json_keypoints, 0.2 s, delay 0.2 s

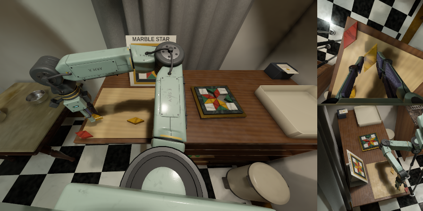R 475 358 870, 0 0 -100, 88 48 0, 34. Base. Camera 231 7 1303, 61 6 -79, 10 -100 0
{"arm": {"points": [474.4, 357.9, 989.7, 451.1, 344.7, 869.7, 498.4, 370.7, 869.8]}, "base": [0.0, 0.0, 0.000]}

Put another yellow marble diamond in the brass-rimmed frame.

{"arm": {"points": [483.3, 335.1, 1009.2, 474.3, 330.4, 889.2, 493.0, 339.3, 889.2]}, "base": [-0.1, 0.0, 0.000]}
